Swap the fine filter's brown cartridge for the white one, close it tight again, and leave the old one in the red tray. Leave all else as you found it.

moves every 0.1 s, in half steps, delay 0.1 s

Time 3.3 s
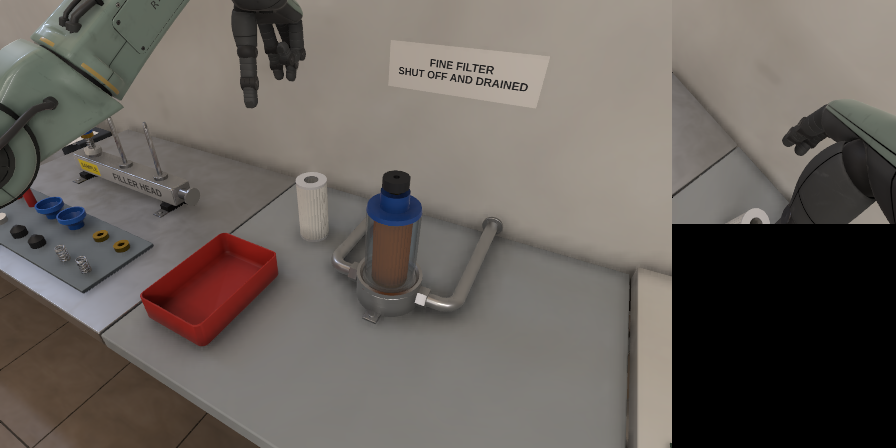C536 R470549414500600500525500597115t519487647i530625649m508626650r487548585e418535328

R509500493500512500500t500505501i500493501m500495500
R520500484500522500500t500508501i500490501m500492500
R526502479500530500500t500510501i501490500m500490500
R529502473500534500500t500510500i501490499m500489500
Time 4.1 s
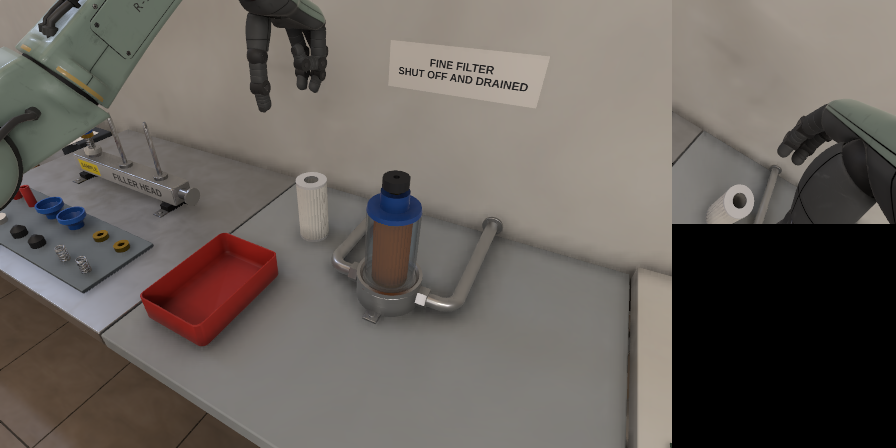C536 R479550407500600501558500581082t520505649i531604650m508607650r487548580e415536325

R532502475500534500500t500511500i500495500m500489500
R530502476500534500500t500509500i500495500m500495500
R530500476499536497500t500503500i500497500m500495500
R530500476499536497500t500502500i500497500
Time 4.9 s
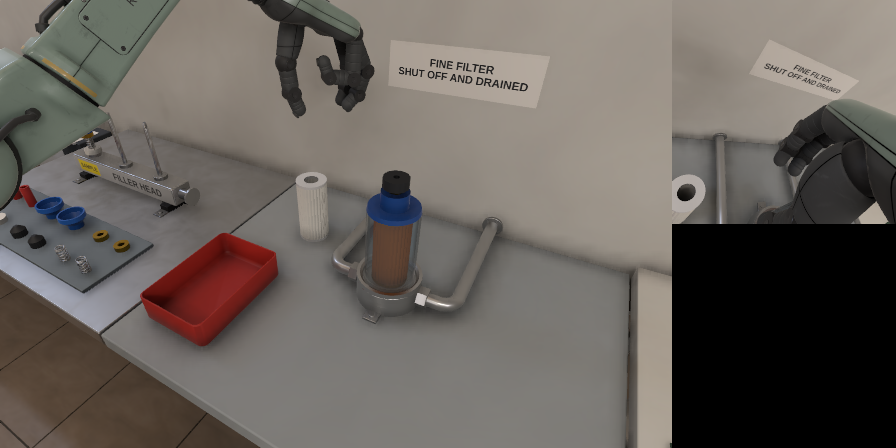C536 R493551396500600500593500538052t520520649i531591650m508592650r487548580e416536325

R532502476498534499500m500501500
R530502476498534499500
R530500476500536500500
R531502474498536499500m500499500
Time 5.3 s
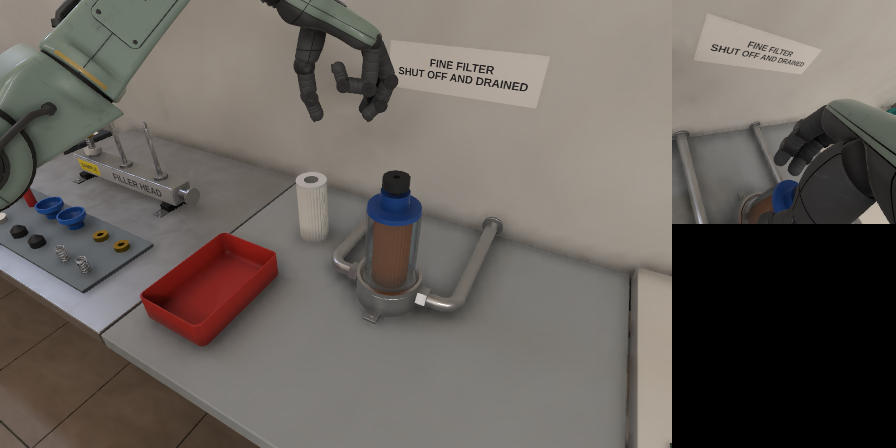C536 R500551390500600500599500511053t520520649i531592650m508592650r487548580e418535327

R531500474498536499500
R530502476500536500500
R530502476500534500500
R530500476498534499500
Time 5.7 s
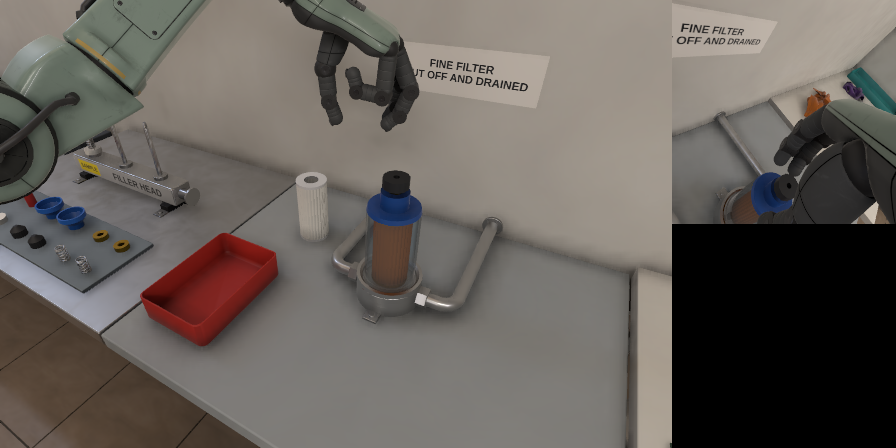C536 R507551384500600501599500483052t520520649i531592650m508591650r487548580e422533330

R530500476498536499500
R532500476498536499500
R531502474500536500500
R531502474500534500500
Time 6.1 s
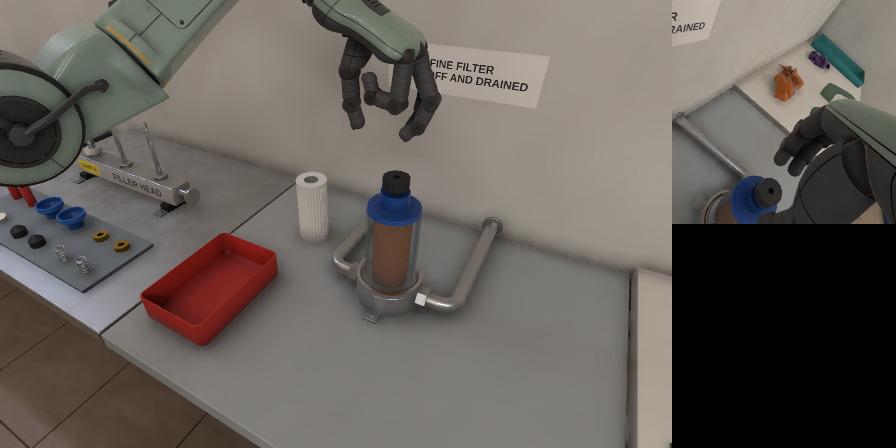C536 R514552379500600500590500457052t520520649i531592650m508591650r487548580e428530334

R529502477498532499500
R523500481498528499500
R514500488500516500500
R504500495
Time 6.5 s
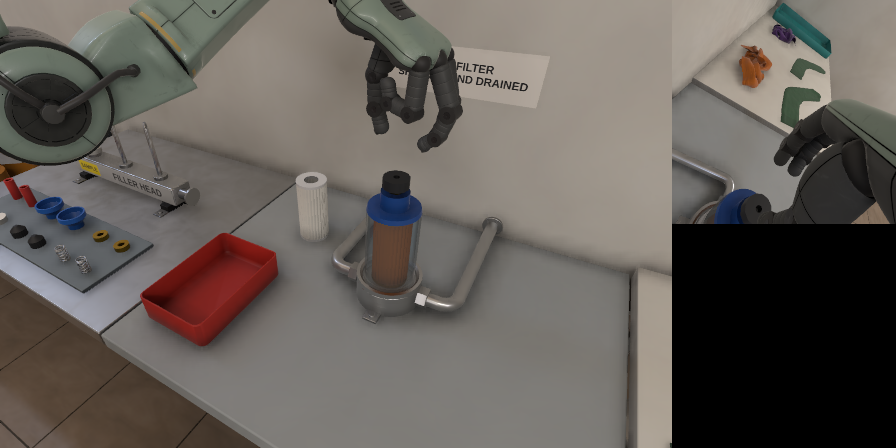C536 R520552374500600500577500436052t520520649i531592650m508591650r487548580e434527337

hold
hold
R496510500
R493526501
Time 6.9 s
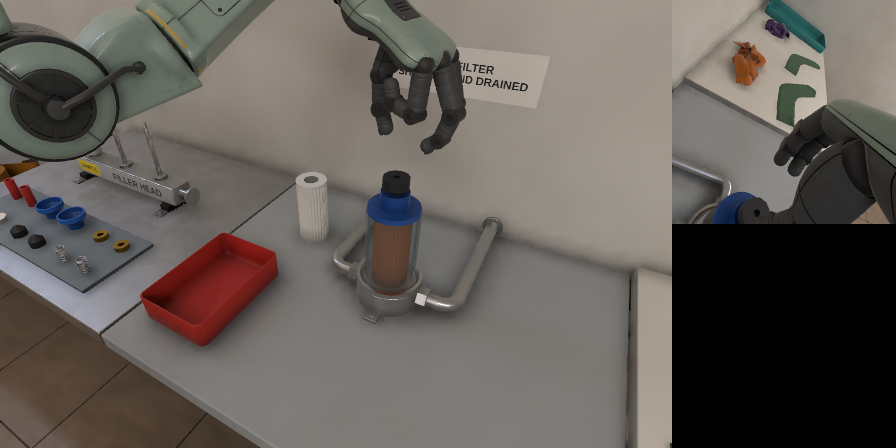C536 R520552373500600500575500434052t520520649i531592650m508591650r487548580e435527338

R488542502
R485550500t500502500i500498500m500498500
R489552500m500499500
R494546500t500510499i500495499m500496499r500501498
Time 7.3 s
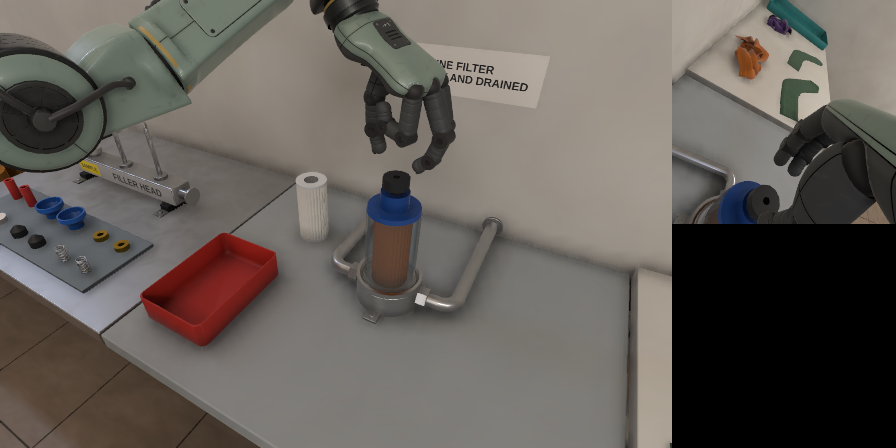C536 R518560373500600500575500434052t520521649i531592650m508591650r487548580e431529335

R498538499t500502500i500497500m500497500r500501500
R500528500t500504500i500495500m500494500
R500514500t500504500i500493500m500493500r500500501
Rt500509500i500490500m500490500
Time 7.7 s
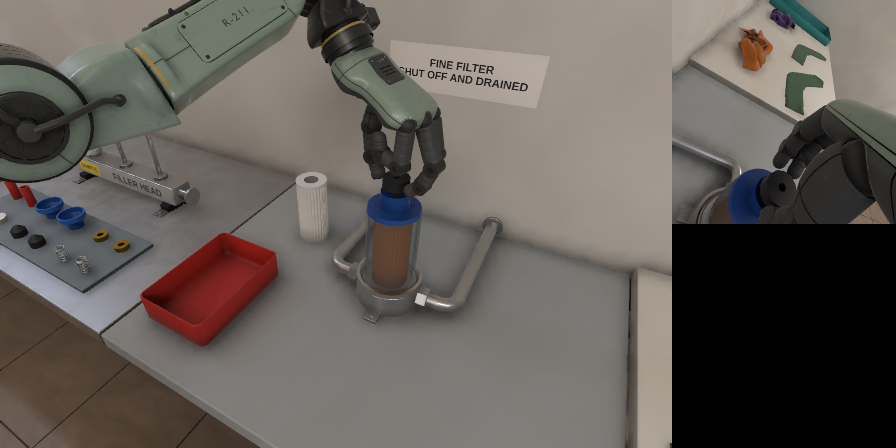C536 R517569373500600500575500434042t520526649i531587650m508587650r487549579e429530334

Rt500509500i500495500m500495500
Rt500498500i500499500m500501500
Rt501511497i499495499m500494498r500500498
Rt502525492i498488496m500487495r500500496
R500500500t503529491i498486496m499485495
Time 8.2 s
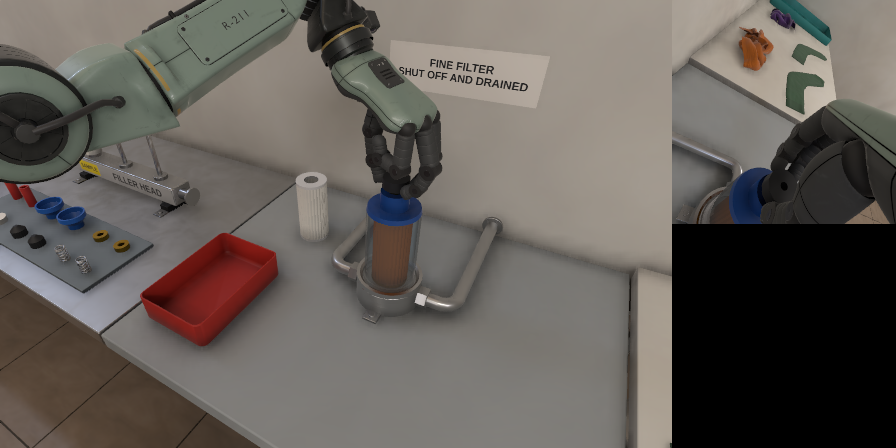C536 R517570373500600500575500434031t520531649i531581650m508582650r487549579e429530334

Rt502523494i499489497m499489496r500500497
Rr500500497
Rt502522493r500500497
R500500500500496500500r500500497
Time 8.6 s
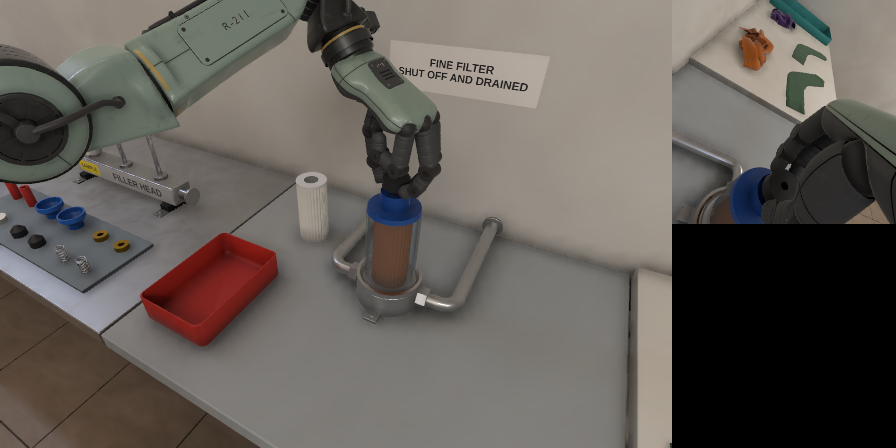C536 R517570373500600500575500434028t520532648i531579650m507580650r487549575e429530334

R500500500500472500500r500501497
R500498500500444500500
R501498498501432498500t502525492i498488496m500488495r500501497
R501500498501430498500t502529490i498486495m500486494r500501497
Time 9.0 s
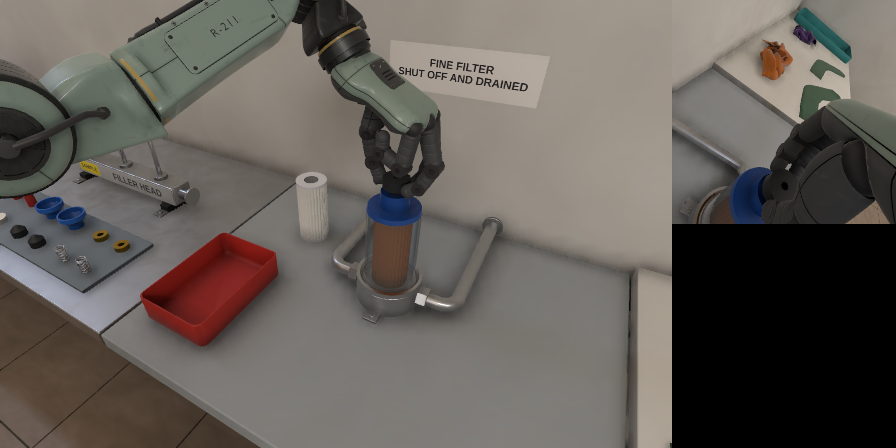C536 R517570373499600500588500452028t520532648i531579650m507580650r487550571e425532329

R500498500500432500500t502532489i498485495m500485494
R500498500500432500500r499501498
R500498500503434499500
R501498498503436499500
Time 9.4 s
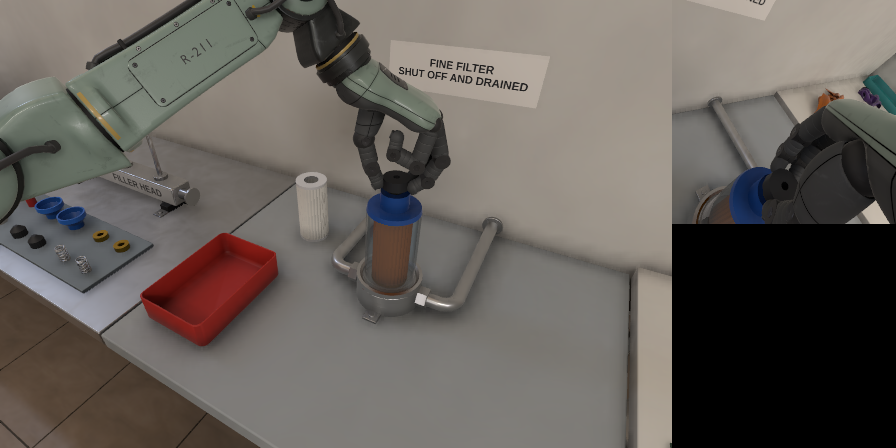C536 R517570373500600499600500504028t520532648i531579649m508580649r487551568e419536321

R502498501502438501500
R502498501500438500500t503530490
R502498501501452498500t501515496i499493498m500493497
R502498501503476499500t501500500i500501500m500500501
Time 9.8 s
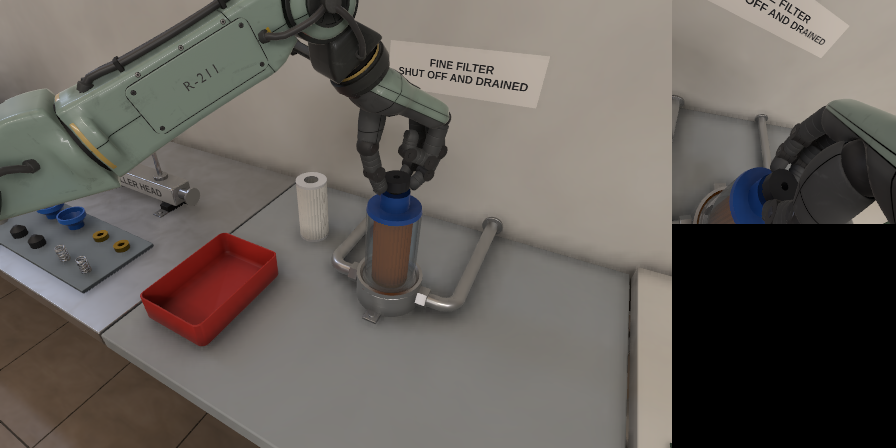C536 R517570373500600499586500550028t520532648i531579649m508580649r486551567e420536317

R502498501502492501500t499500500m500501500
Rt499500500i500501500m500501500
Rt499501499i500501500m500501499
Rt500500499i500502500m500502500
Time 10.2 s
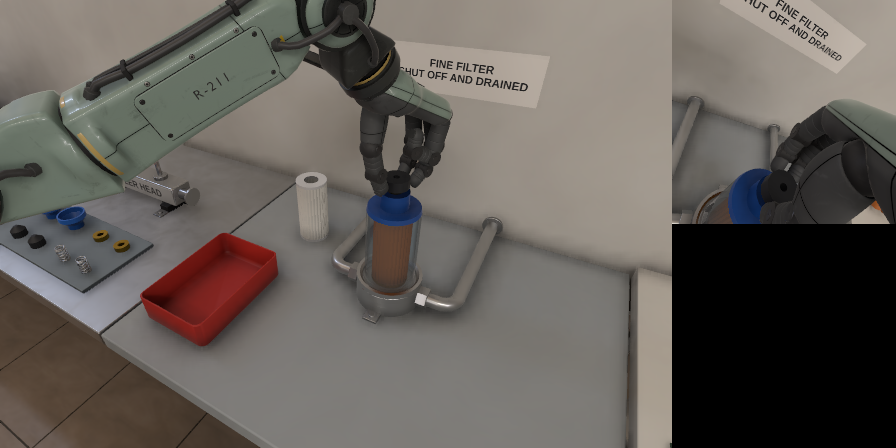C536 R518569373500600500580500560033t520529649i531580649m508581650r486551567e421536316

Rt499496499i500505500m500506500r500499501
Rt499494500i500506500r500498506
Rr500499507
Rt500498500r501500508
Rr501499506
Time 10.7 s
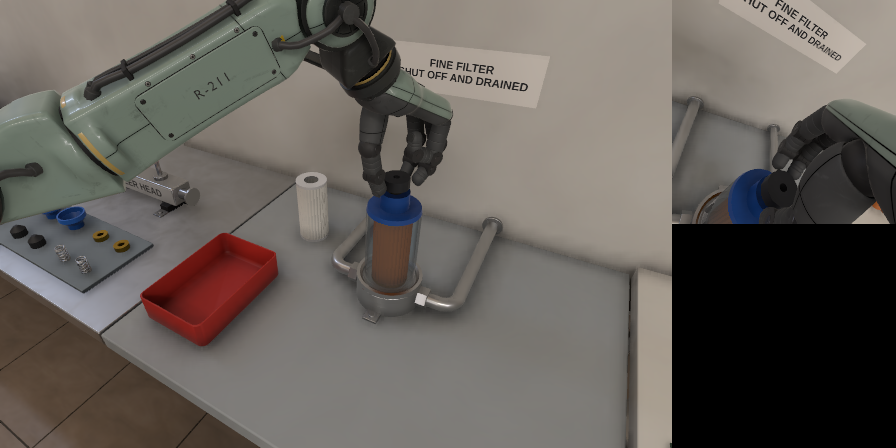C536 R518569373500600501580500560044t519524648i531586649m508587650r486549572e421536316

Rt500501500r501499505
Rr500499503
R493500495500504500500
R483498489500510500500
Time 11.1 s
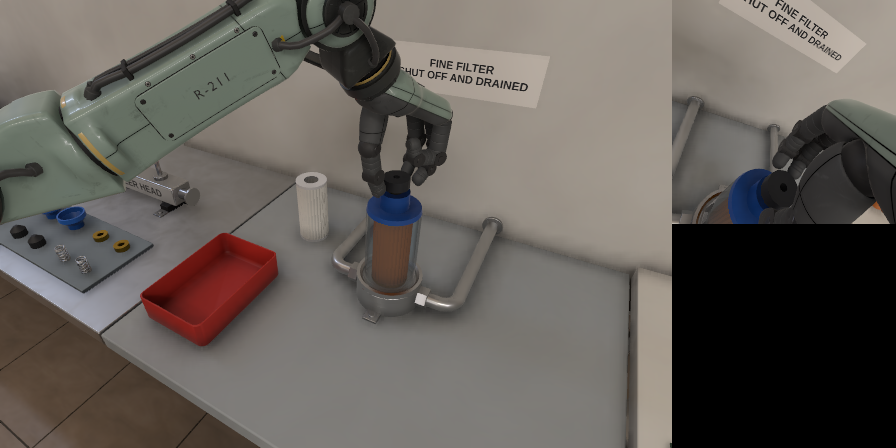C536 R518569373500600500580500560044t519524648i531587649m508587650r487549579e421536316

R478498500500512500500
R477500523500512500500
R466500529500512500500i499499501m501498500
R452500521500514500500m501495499
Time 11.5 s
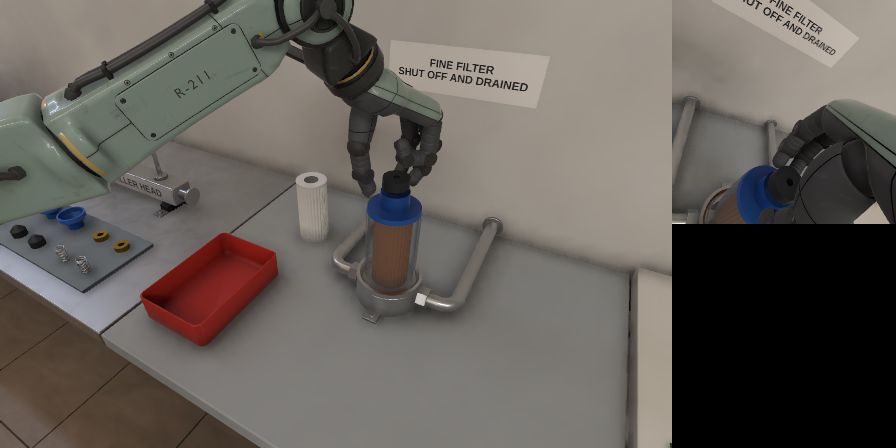C536 R515569373500600501584499554046t519524648i531588649m507591650r487549579e417537316

R451500499500514500500
R458502471499514502500m500490498
R480502455499514502500m499488498
R506500450497516501500m498488498
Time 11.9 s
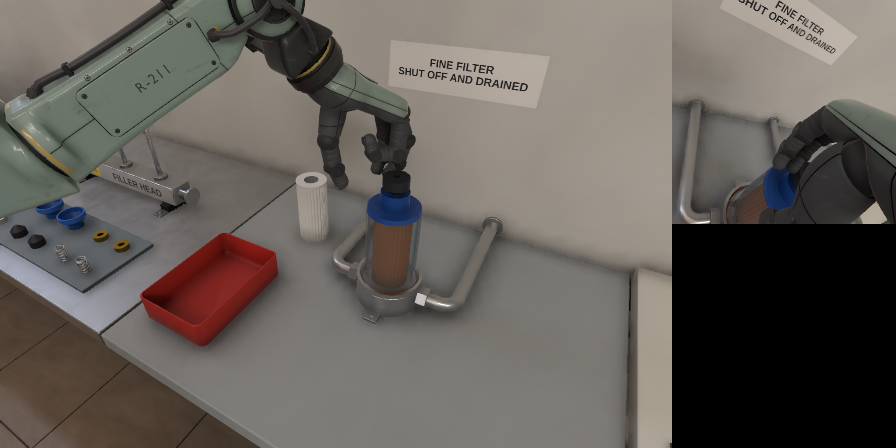C536 R505569376501600501590499544047t519524648i530587651m511594651r487549579e410538313

R522504448497518501500
R525508452499518502500m498503501
R531508463499516502500i500504500m498505502
R542508478497516501500i500510501m498505501
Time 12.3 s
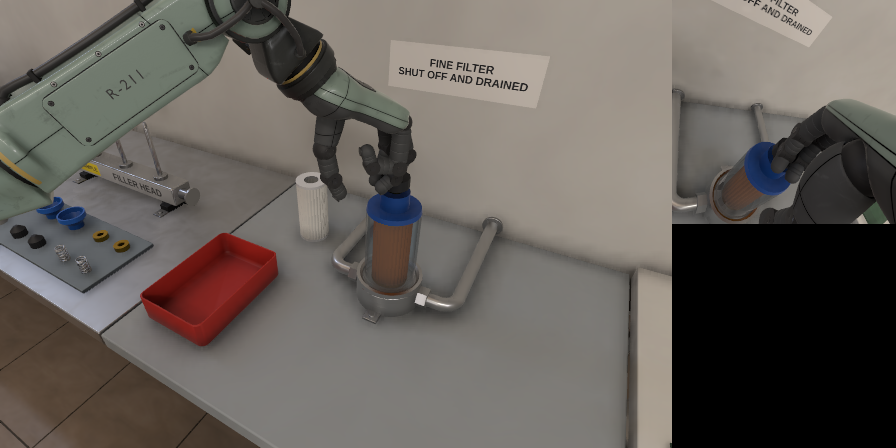C536 R506568366501600501594498535037t519524648i531580649m509581649r487549579e407538311

R546506504497516501500i501514502m500505501
R544504529499514502500i501517502
R527504548499514502500i503518502
R503504560499512502500i503514501
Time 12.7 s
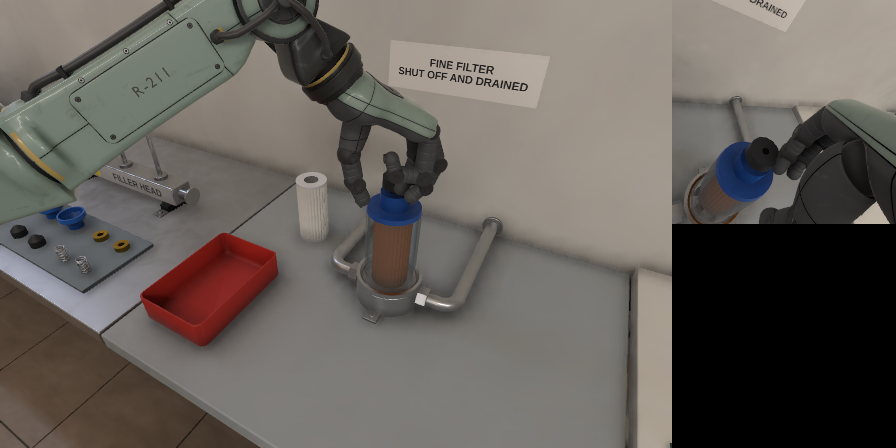C536 R514568364501600501597499523042t519525648i528583649m508587650r487549579e413537314

R489502556498512499500i503505500
R489496547498514499500i500496500
R481498540500512500500i499492500
R469500533502512501500i499492500m500494499
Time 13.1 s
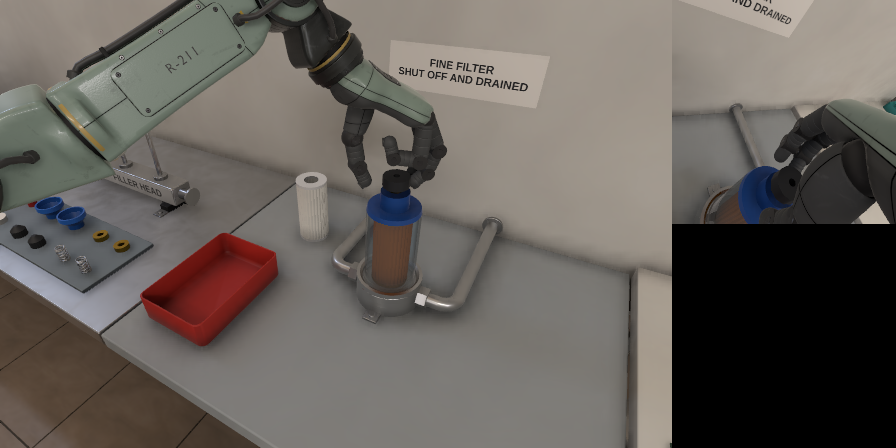C536 R514569376501600500599499513051t519524648i532596650m508593651r487549579e417536320

R457502515502514501500m500492498
R452502491499514502500m499489498
R461502469499514502500m498487497
R483500452499516502500m497488498
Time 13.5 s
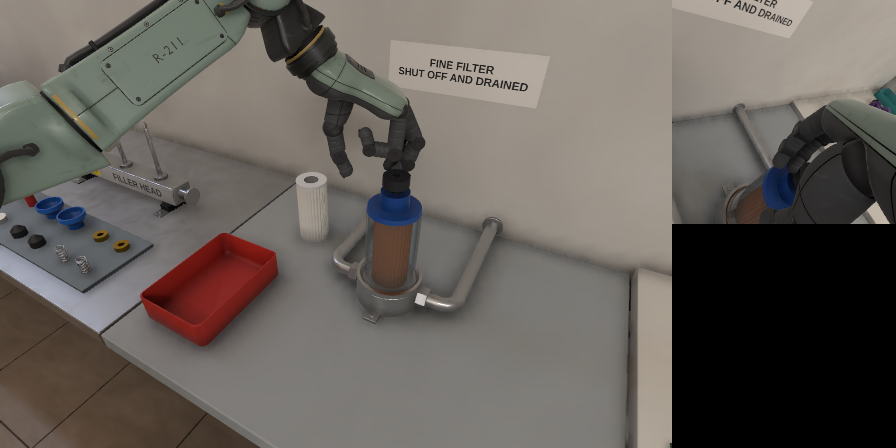C536 R507569381501600501600499504047t519524648i531588650m511593651r487549579e414537320

R498502438497518501500m496491498
R502508438498520504500
R514510452500518504500m498506502
R531510463498516504500i499508501m499506501
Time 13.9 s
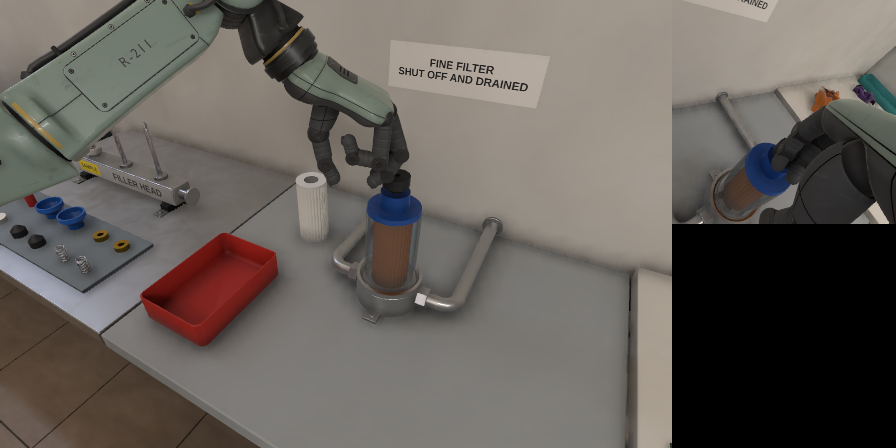C536 R504567371502600501600498494037t519524648i531581649m508580648r487549579e410538316

R543508485497516501500i500513502m500506502
R553506509499516502500i501516502m501505501
R545504532499514502500i503518503
R529502551499512502500i503515502
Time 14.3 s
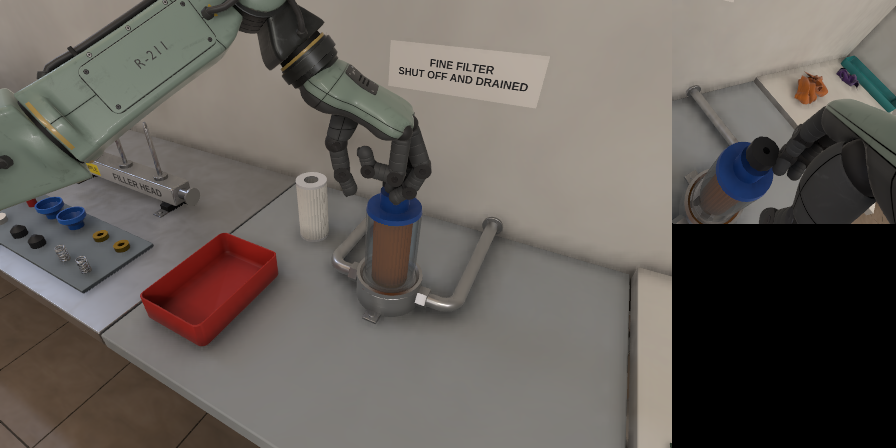C536 R511568366501600500598499481041t519525648i528582649m507587650r487549579e414537318

R514502556500512500500i503506500
R510498550500512500500i501497499
R499496545500512500500i500493500
R484498543500514500500i499493500m501494499
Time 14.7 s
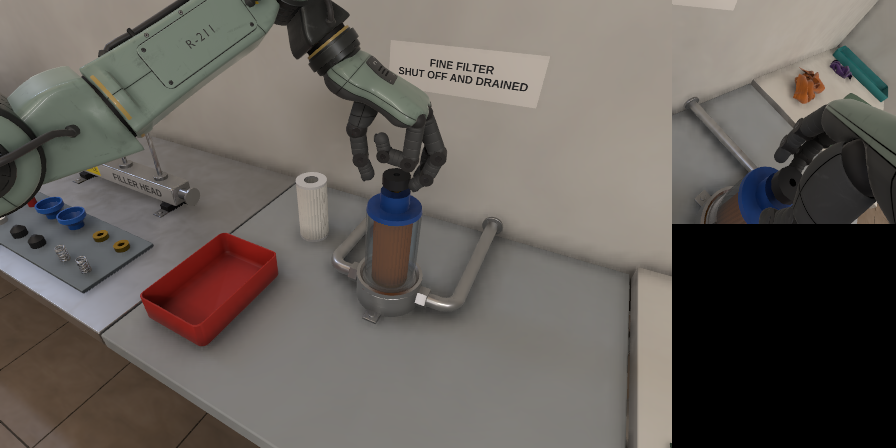C536 R516569377501600500596499472051t519524648i532595650m508593651r487549579e422534327

R468500530500514500500m500491499
R452502510500512500500i499498500m500488498
R452502484499514502500m498486498
R464502461499516502500m497488497
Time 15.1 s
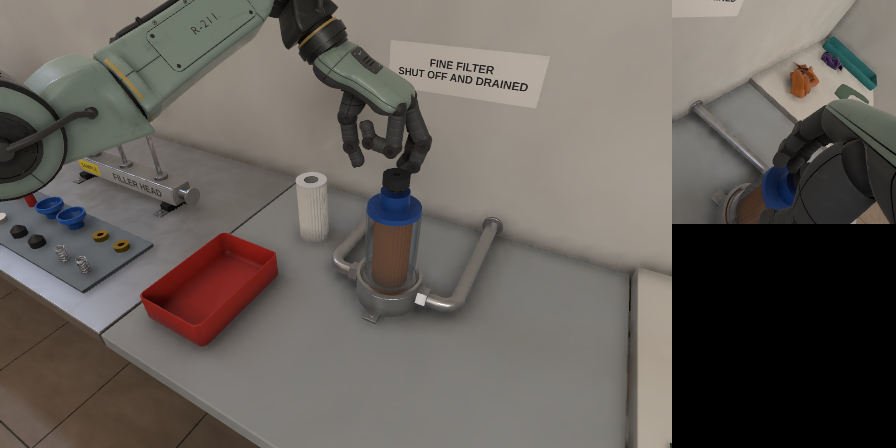C536 R511568384502600500593499463047t519524648i531588650m511593651r487549579e422533331

R475502446499518502500m496491498
R480508444500518504500m498501500
R497508451500518504500i500501500m498505502
R514510452498518504500i500507500m499505501
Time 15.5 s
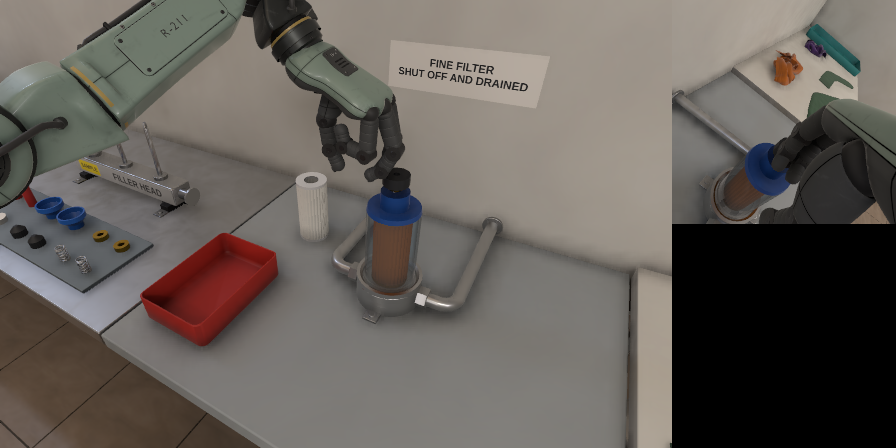C536 R505567378502600500589498455038t519524648i531584650m509579648r487549579e418535327

R532508466499516502500i501513502m500506502
R549506486499514502500i502517503m501505501
R554504510499514502500i503522504
R551504534502514501500i504522503
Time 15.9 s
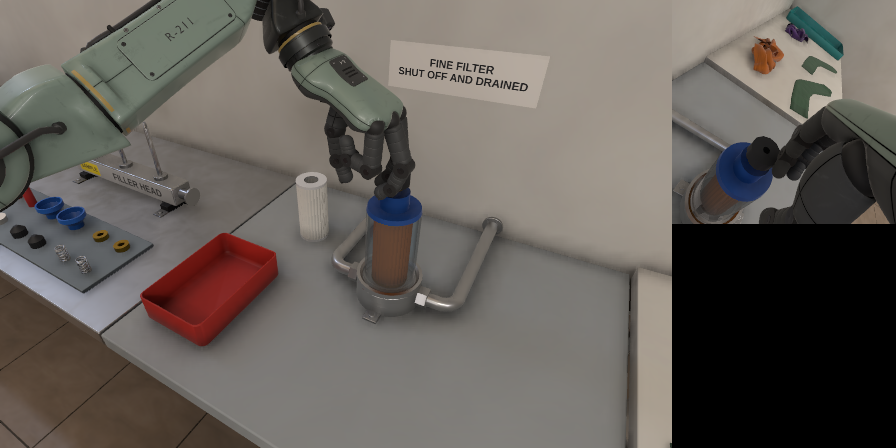C536 R508568369501600499583499444038t519525648i528576648m508586650r487549579e420534327

R534508532499512502500i503507500
R522502505499512502500i500497500
R509498489500510500500i499492499
R502496490i499491499
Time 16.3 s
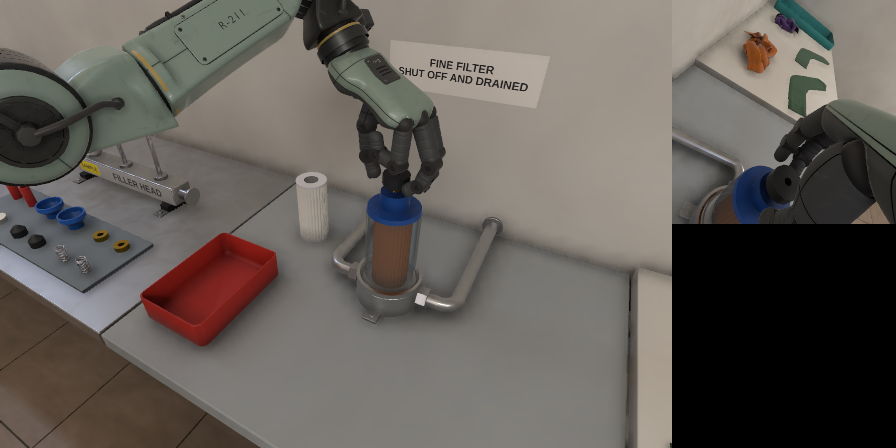C536 R517569374500600499576500435049t519524648i532597651m508588650r487549579e428530334

hold
R504502502
hold
hold
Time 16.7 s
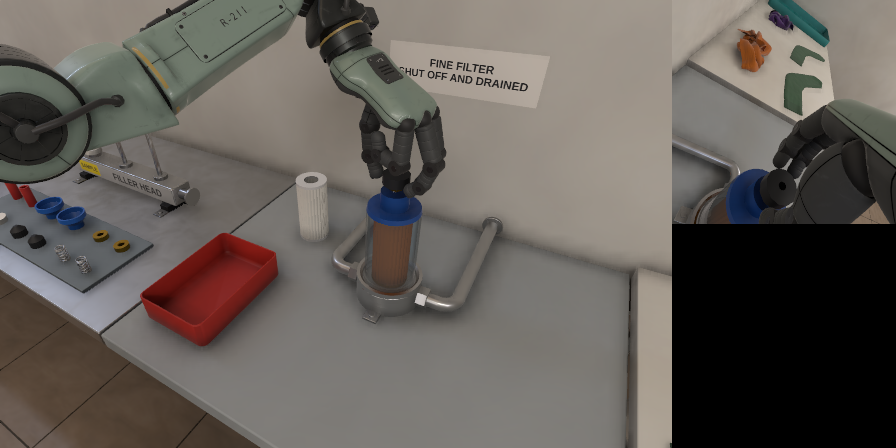C536 R517568373500600499575499434045t519524648i531588650m508588650r487549579e429530334

hold
hold
R500500500
hold
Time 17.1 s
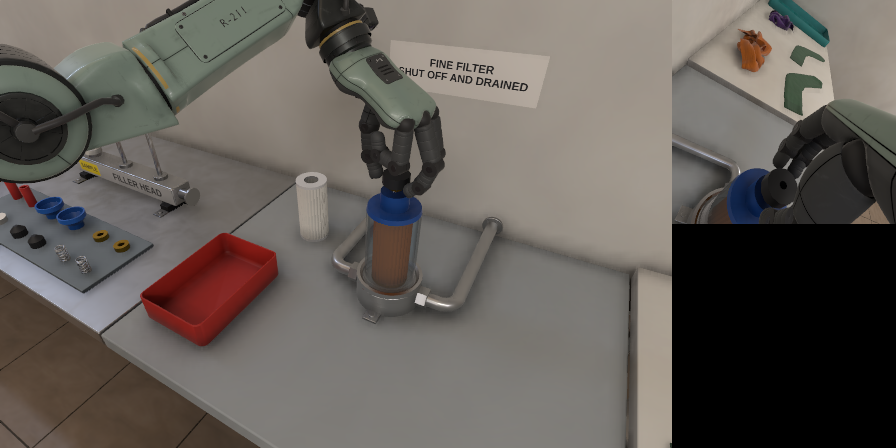C536 R517568373500600499575499434045t519524648i531588650m508588650r487549579e429530334

hold
hold
Ri500499500m500498500
Rt500504500i500495500m500495500
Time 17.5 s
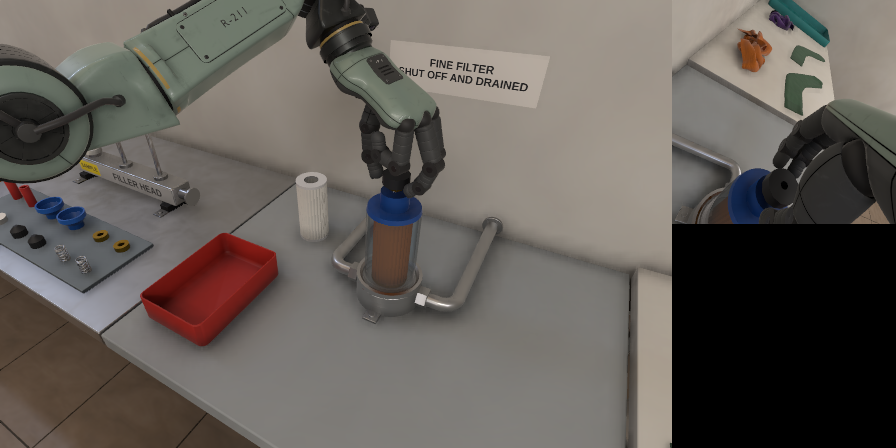C536 R517568373500600499575499434045t519524648i531588650m508588650r487549579e429530334

Rt500507500i500492500m500492500
R500500500t500510500i500490500m500490500
Rt500509500i500496500m500495500
Rt500499500i499501500m500499499
